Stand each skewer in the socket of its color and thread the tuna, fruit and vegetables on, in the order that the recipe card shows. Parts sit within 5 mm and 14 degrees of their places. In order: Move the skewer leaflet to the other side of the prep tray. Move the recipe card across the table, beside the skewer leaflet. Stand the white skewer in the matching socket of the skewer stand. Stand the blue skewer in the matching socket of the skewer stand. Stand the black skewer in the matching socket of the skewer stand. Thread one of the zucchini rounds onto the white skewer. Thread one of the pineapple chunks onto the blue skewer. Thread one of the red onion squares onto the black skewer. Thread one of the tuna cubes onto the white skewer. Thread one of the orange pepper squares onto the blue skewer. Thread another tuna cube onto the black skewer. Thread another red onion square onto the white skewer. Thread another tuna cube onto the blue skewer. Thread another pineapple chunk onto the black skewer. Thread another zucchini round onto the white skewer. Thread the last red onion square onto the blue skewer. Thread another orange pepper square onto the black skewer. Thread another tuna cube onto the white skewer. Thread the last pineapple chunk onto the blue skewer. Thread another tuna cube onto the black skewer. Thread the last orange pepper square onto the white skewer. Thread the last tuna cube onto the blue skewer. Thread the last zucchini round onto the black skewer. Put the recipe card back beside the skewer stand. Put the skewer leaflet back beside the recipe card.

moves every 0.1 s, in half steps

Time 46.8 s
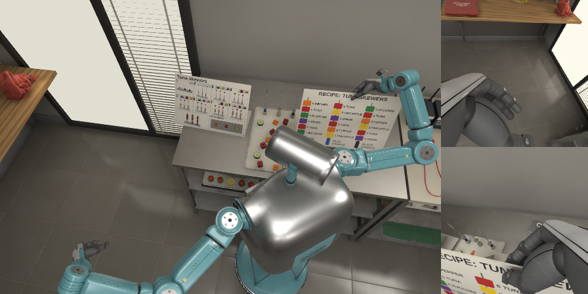C558 R630763467428568484520542589000t513538624i521549625m502551625e676761395 L376776317540567562590458488036t515479625i521428626m504428625e443766275

R409442467
R406450470
R402462475498500501500
R400472479
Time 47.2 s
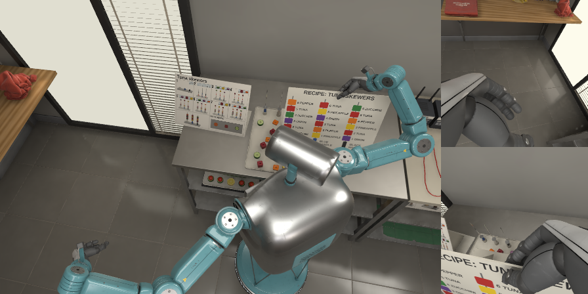C558 R610752461428568484520542589000t513538624i521549625m502551625e674759404 L376776317540567562590458488036t515479625i521428626m504428625e443766275

R395482485
R392490487500502503500
R389496490
R387498491
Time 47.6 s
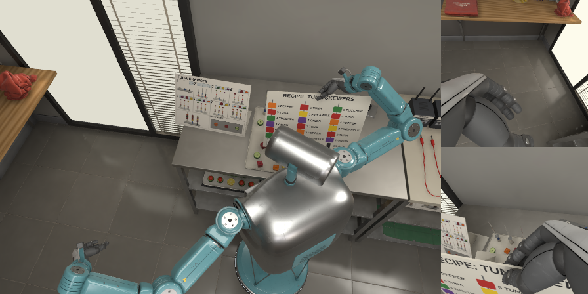C558 R587750458428568485521542588000t513538624i521548624m502551625e667757423 L376776317540567562590458488036t515479625i521428626m504428625e443766275

R387498491
R387498491e411484602 Le501500502
R386500489t509535481m503485491e402476586
R386500489500502500500
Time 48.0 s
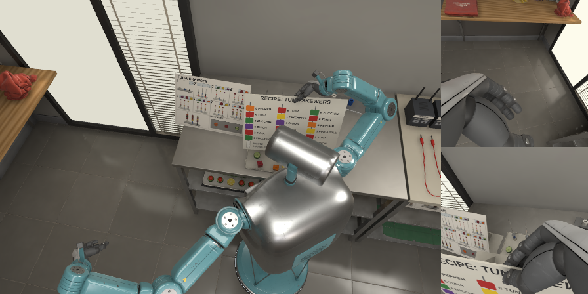C558 R563750456428568485521542588000t513538624i521548624m503551625e648754444 L376776317540567562590458488036t515479625i521428626m504428625e443766275

R387498491
R387498491498502501500e397464548
R387498491e406460534
R389498490e400464526
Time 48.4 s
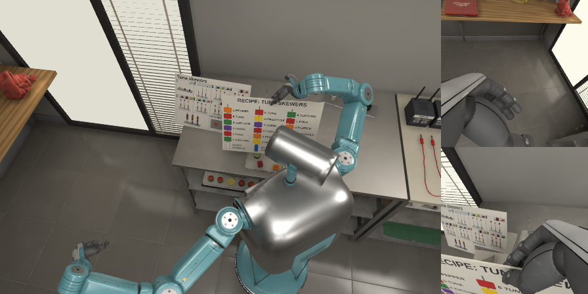C558 R539750454428568486522542588000t513538624i521548624m504551625e626747456 L376776317540567562590458488036t515479625i521428626m504428625e442767275

R390502491e398472520
R390508496
R394516501501502502500
R398526505
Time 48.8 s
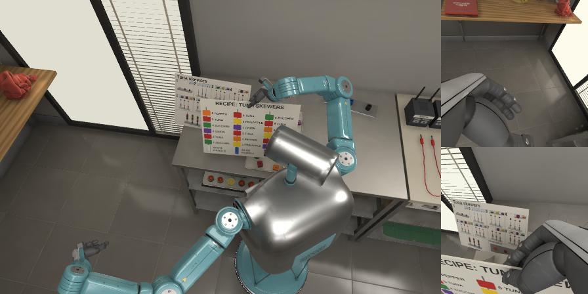C558 R516752453428568486522542588000t513538624i521548624m504551625e605742459 L376776317540567562590458488036t515479625i521428626m504428625e443766275

R401538510498502501500
R405548515t510535481
R409556522
R412562525501502502500
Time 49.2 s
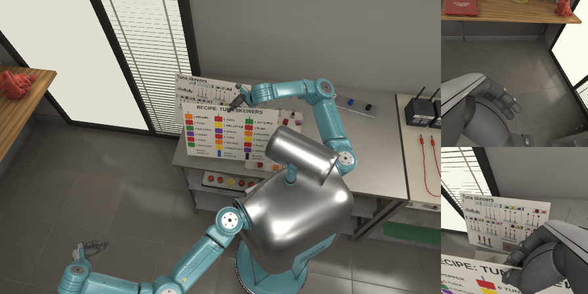C558 R498760455428568486523542588000t513538624i521548624m504551625e588746459 L376776317540567562590458488036t515479625i521428626m504428625e443766275

R412566525
R412566525
R412566525e435528483
R413566526498502501500e435528478
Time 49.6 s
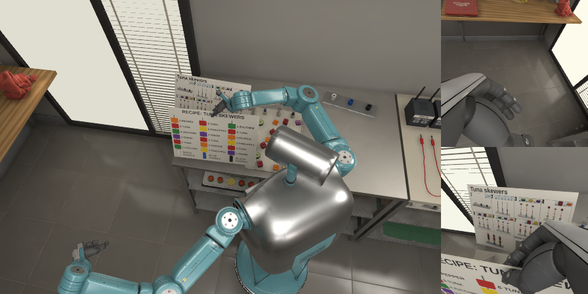C558 R476775460428568487524542588000t513538624i521548624m504551625e573752456 L376776317540567562590458488036t515479625i521428626m504428625e443767275

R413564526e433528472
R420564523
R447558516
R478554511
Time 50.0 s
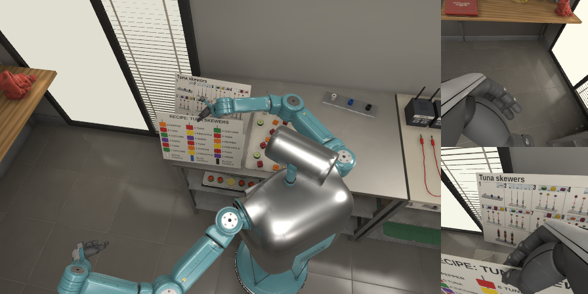C558 R460789464428568487524542587000t513538624i521548624m504551626e560758450 L376776317540567562590458488036t515479625i521428626m504428625e442767276

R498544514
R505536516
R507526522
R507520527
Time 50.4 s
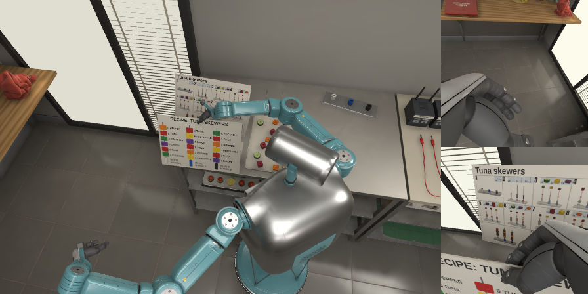C558 R460796467427567487524543587000t514538624i521549625m504551625e561763451 L376776317540567562590458488036t515479625i521428626m504428625e442767276

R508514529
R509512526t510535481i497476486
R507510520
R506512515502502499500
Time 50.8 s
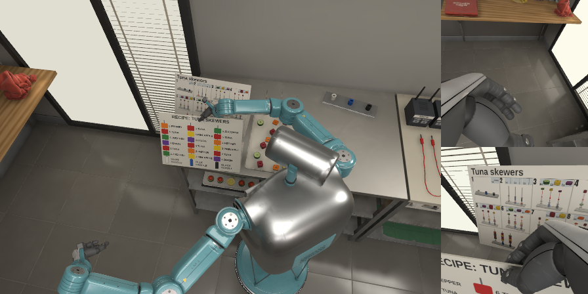C558 R461798472427567487523543587000t515538624i521549625m504550625e562765452 L376776317540567562590458487036t515479625i521428626m504428625e442767275

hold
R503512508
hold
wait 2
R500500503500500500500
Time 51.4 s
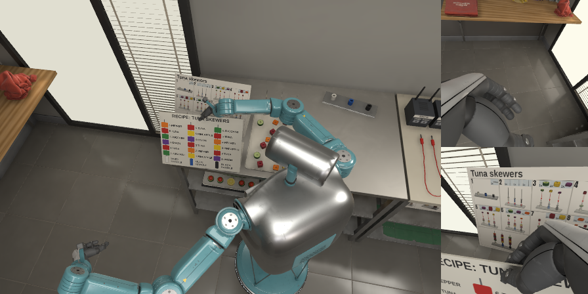C558 R461798473427567488524542588000t516538624i521549625m504549625e563765452 L376776317540567562590458487036t515479625i521428626m504428625e442767276

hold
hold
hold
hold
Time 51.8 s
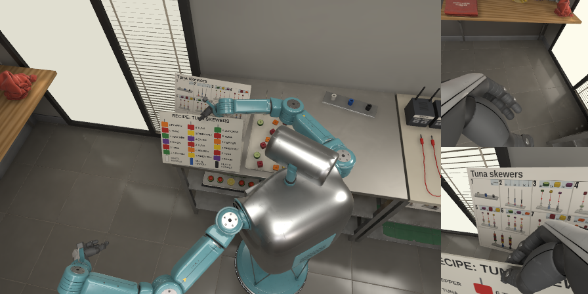C558 R461798473427567488524542588000t515538624i521549625m504550625e563765452 L376776317540567562590458488036t515479625i521428626m504428625e442767276

Rt506526489i498483492m501491495
Rt502508498i499495498m500497499
R500502500t500499500i500501500m500501500
Rt500499500
R499502498t500499499i500501499m500502499
Rt500498499i500502499m500502499
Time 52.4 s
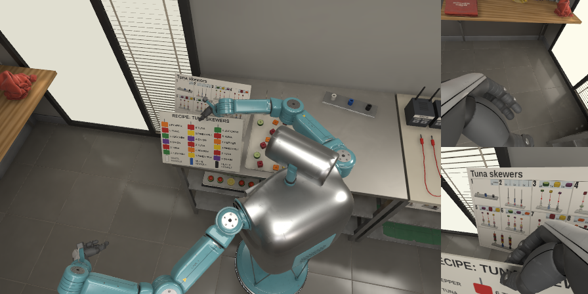C558 R461798473427567488524542588001t515535624i521551625m504552625e563765452 L376776317540567562590458488036t515479625i521428626m504428625e442767276

Rt501494500i500509500m500509500
Rt501488500i500516500m500514500
Rt500486501i500518501m500517501
Rt500490500m500513500
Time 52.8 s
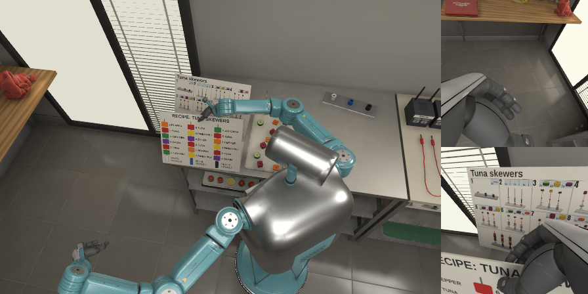C558 R461798473427567488524542588026t515525624i521566625m504565625e563765452 L376776317540567562590458488036t515479625i521428626m504428625e442767276

Rt500496500m500507500
hold
hold
hold
R501500502
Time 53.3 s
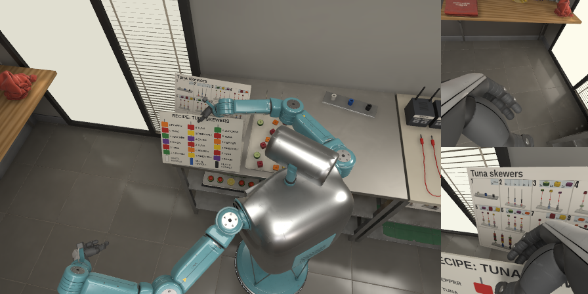C558 R461798473427567488524542588036t515521624i521572625m504572625e563765452 L376776317540567562590458488036t515479625i521428626m504428625e442767276

R503496508499500498500
R506488515
R508468524
R508448529
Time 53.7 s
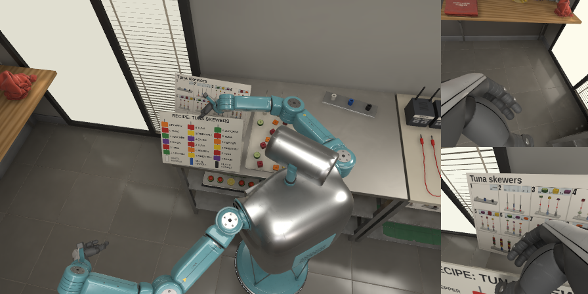C558 R463794477427567488524542587036t515521624i521572625m504572625e563763452 L376776317540567562590458488036t515479625i521428626m504428625e442767276

R508428524
R505418516
R502426506501500502500
R500444500e498464494
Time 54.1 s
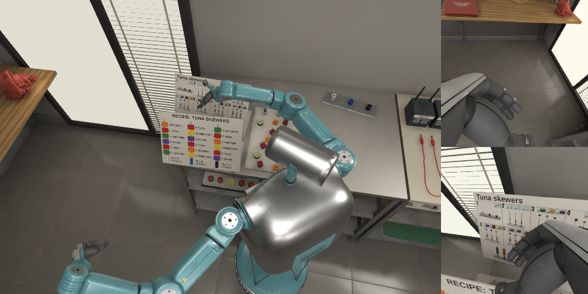C558 R464778480427567488524542587036t515521624i521572625m504572625e562756451 L376776317540567562590458488036t515479625i521428626m504428625e442767276

R500470500
hold
hold
hold
B497496500
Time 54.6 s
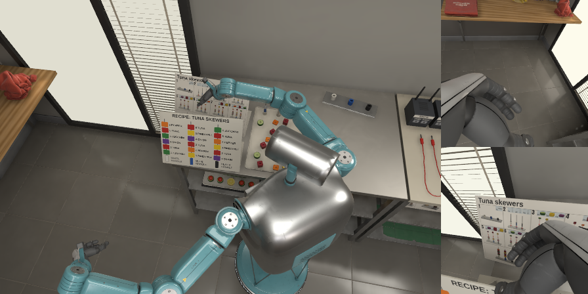C558 R464776480427567488524542587036t515521624i521572625m504572625e562753451 L376776317540567562590458488036t515479625i521428626m504428625e442767275

B489487499
B479475498
B471466497
B467460497
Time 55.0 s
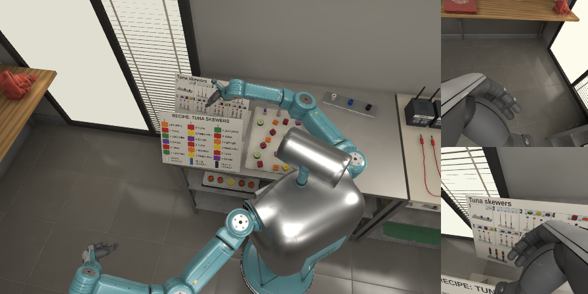C558 R476776477427567488524542587036t515521624i521572625m504572625e575753448 L388776315541567562590458487036t515479625i521428626m504428625e454767273

B467459497
B470463498
B476471498
B485482498
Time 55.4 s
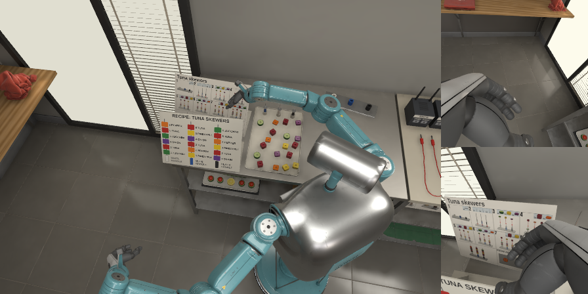C558 R497776474426567489525542587036t515521624i521572625m504572625e596753443 L407775312541567562590458486036t515479625i521428626m504428625e474767270

hold
hold
hold
hold
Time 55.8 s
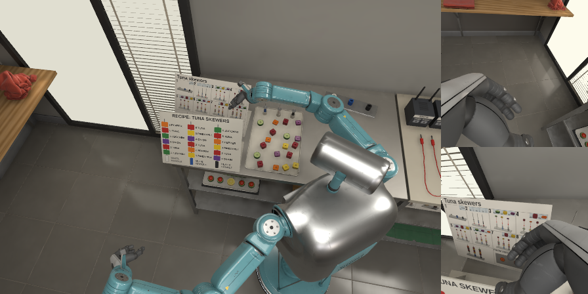C558 R499776473426567489525542587036t515521624i521572625m504572625e598753443 L410776312541567561590458486036t515479625i521428626m504428625e476767269

hold
hold
hold
hold
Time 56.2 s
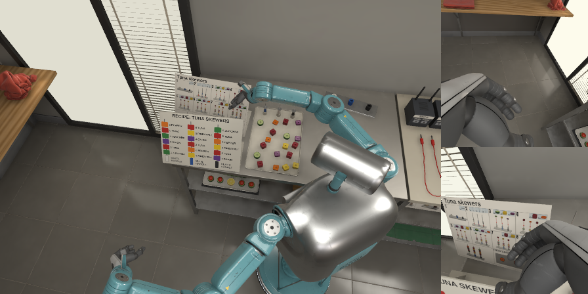C558 R500776473426567489525542587036t515521624i521572625m504572625e598753443 L410776312541567561590458486036t515479625i521428626m504428625e476767269

hold
hold
hold
E512502
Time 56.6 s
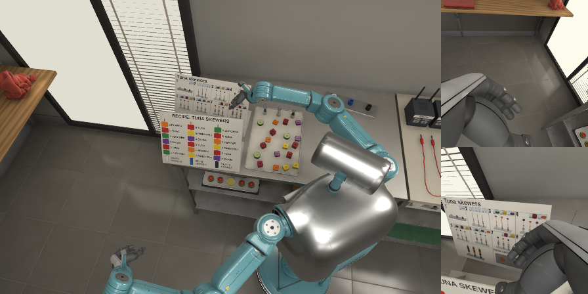C558 R500776473426567489525542587036t515521624i521572625m504572625e598753443 L410776312541567561590458486036t515479625i521428626m504428625e476767269

E539507
E569513
E589517
E588517
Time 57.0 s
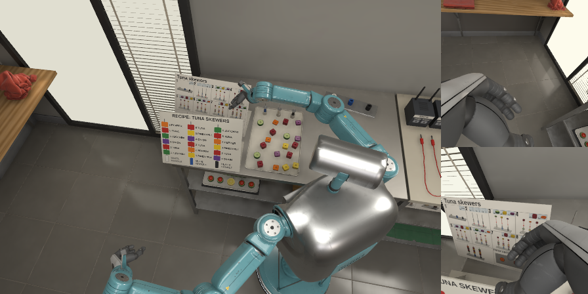C558 R500776473426567489525542587036t515521624i521572625m504572625e598753443 L410776312541567561590458486036t515479625i521428626m504428625e476767269

E566513
hold
hold
hold
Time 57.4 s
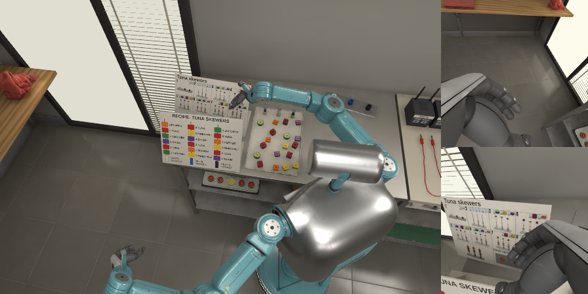C558 R500776473426567489525542587036t515521624i521572625m504572625e598753443 L410776312541567561590458486036t515479625i521428626m504428625e476767269

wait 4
Rt500499501i500503501m500499500
Rt500491502i499511502m500489494
Rt500480502i497523501m501475476
Rt500473499i495527498m502473463
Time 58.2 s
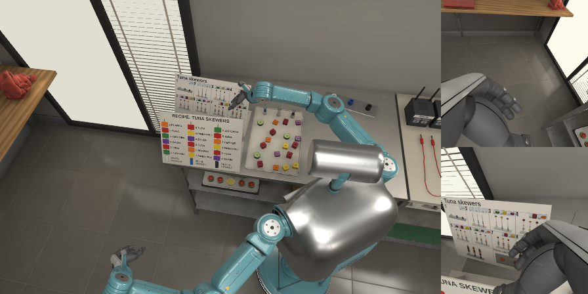C558 R500776473426567489525542587045t515512626i520584628m505559616e598753443 L410776312541567561590458486036t515479625i521428626m504428625e476767269

Rt500476497i495521496m501486462
Ri498511497m500495474
Ri499505498m501500488
Rm501499494
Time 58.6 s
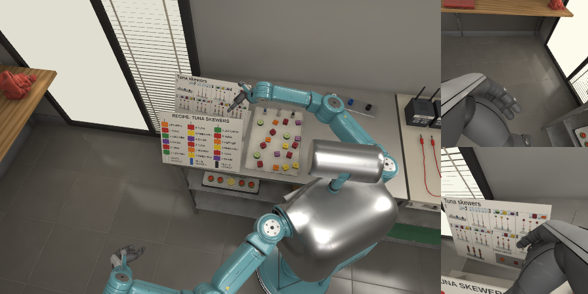C558 R500776473426567489525542587071t515488623i516605624m506544577e598753443 L410776312541567561590458486036t515479625i521428626m504428625e476767269

hold
Re494512499
Re489532498
Re487540496
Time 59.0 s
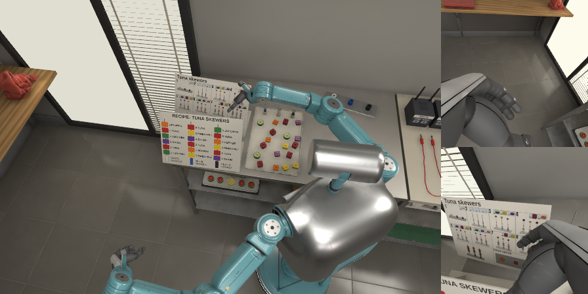C558 R500776473426567489525542587072t515488623i516606623m507543574e597756443 L410776312541567561590458486036t515479625i521428626m504428625e476766269

Re482544493
Re480542489
Re479542485
Re474540482
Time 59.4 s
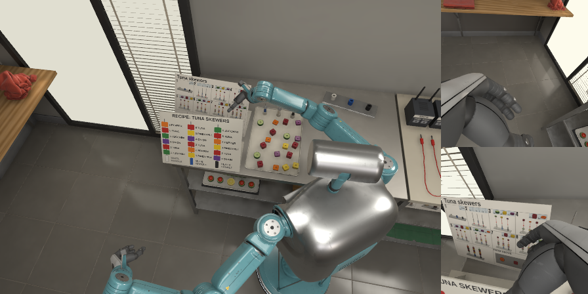C558 R500776473426567489525542587072t515488623i516606623m507543574e594764441 L410776312541567561590458486036t515479625i521428626m504428625e476767269

Re476536482
R500502500
Re493510493
hold
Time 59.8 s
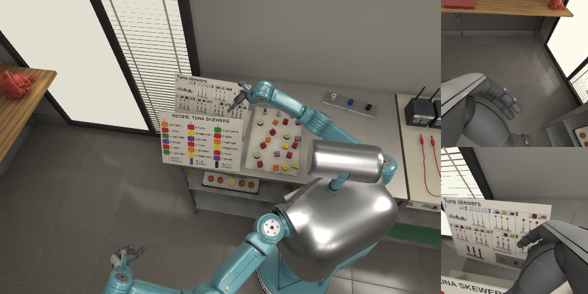C558 R500776473426567489525542587072t515488623i516606623m507543574e590769438 L410776312541567561590458486036t515479625i521428626m504428625e476767269

hold
hold
hold
R509510505502504500500t500505501i499488502e512504508
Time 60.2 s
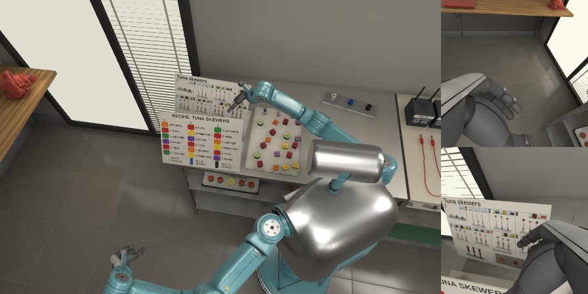C558 R500776473426567489526542587072t515488623i516606623m507543574e590770438 L410776312541567561590458486036t515479625i521428626m504428625e476767269

R522522510504510497500t500510501i499482502e526508518
R545542523505516495500t500514501i500483501e544516529
R560560530509522492500t500513500i500487500e552530529
R571572534510528490500t500512500i500488500e553542523
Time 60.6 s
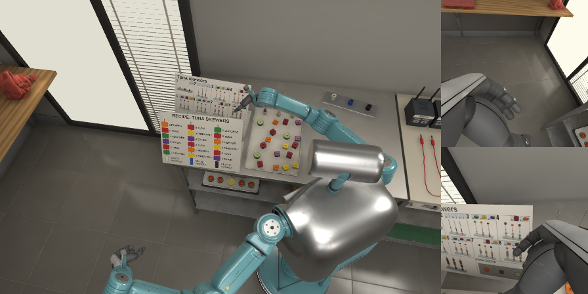C558 R510786479429570503539536585045t515504624i515584625m507543574e598773443 L410776312541567561590458486036t515479625i521428626m504428625e476767269

R573574534510530490500t500513500i500487500
R573574536510530490500t500513500i500489500
R573576536510528490500t500511500i500495500
R573576536510530490500t500505500i500499500
